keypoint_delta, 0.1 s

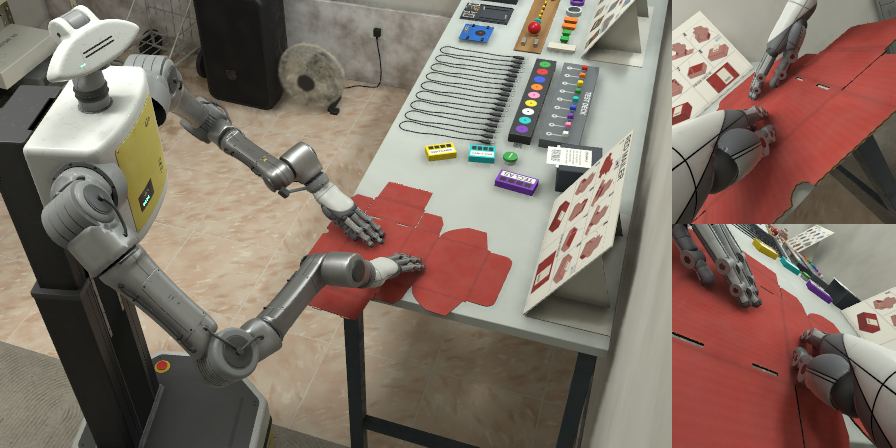R 50 1447 1358, 11 99 9, 71 -14 69, 37, tips 31 108 96, 29 155 104, 4 167 109, -19 156 106. L -48 1446 1553, 11 99 -9, -80 14 58, 37, tips 31 -107 98, 29 -155 105, 2 -166 110, -19 -155 106. Base. Camera 2240, -3 67 74, 100 4 0

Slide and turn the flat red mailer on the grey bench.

R497510478485500486489504505t496486516i500500500m503489512r500499501 L475509464480499512500504509t496515516i500501500m508507506r500499499 B500500500
